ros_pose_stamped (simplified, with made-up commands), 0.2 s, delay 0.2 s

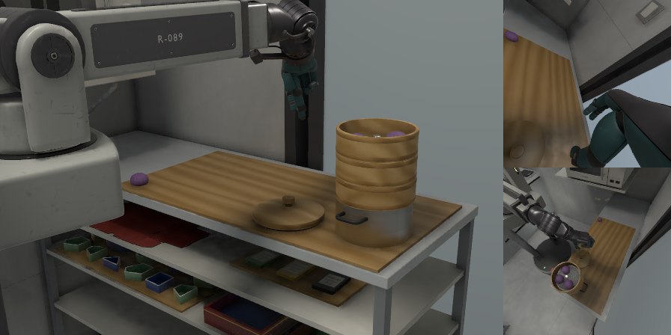R 647 117 248, 18 -9 -98, 56 83 3, 58, tips 15 11 122, 23 84 123, 6 84 123, -8 32 78, -18 33 70. Base. Camera -195 -826 523, 57 76 -31, 79 -61 -2
pose: {position: {x: 0.6468, y: 0.1167, z: 0.2477}, orientation: {x: 0.290, y: 0.952, z: -0.016, w: 0.099}}
gripper: {position: 0.0577}
thumb: {thumb_x: 0.0150, thumb_y: 0.0110, thumb_z: 0.1222}
index: {index_x: 0.0235, index_y: 0.0837, index_z: 0.1232}
middle: {middle_x: 0.0062, middle_y: 0.0836, middle_z: 0.1231}
ring: {ring_x: -0.0083, ring_y: 0.0317, ring_z: 0.0781}
little: {little_x: -0.0184, little_y: 0.0327, little_z: 0.0701}
base: {forward: 0.0000, left: 0.0000, turn_left: 0.000}

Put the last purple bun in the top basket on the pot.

pose: {position: {x: 0.6149, y: 0.2094, z: 0.2149}, orientation: {x: 0.297, y: 0.953, z: 0.001, w: 0.068}}
gripper: {position: 0.0580}
thumb: {thumb_x: 0.0150, thumb_y: 0.0108, thumb_z: 0.1222}
index: {index_x: 0.0235, index_y: 0.0839, index_z: 0.1232}
middle: {middle_x: 0.0062, middle_y: 0.0838, middle_z: 0.1231}
ring: {ring_x: -0.0083, ring_y: 0.0312, ring_z: 0.0778}
little: {little_x: -0.0182, little_y: 0.0329, little_z: 0.0703}
base: {forward: 0.0000, left: 0.0001, turn_left: 0.000}
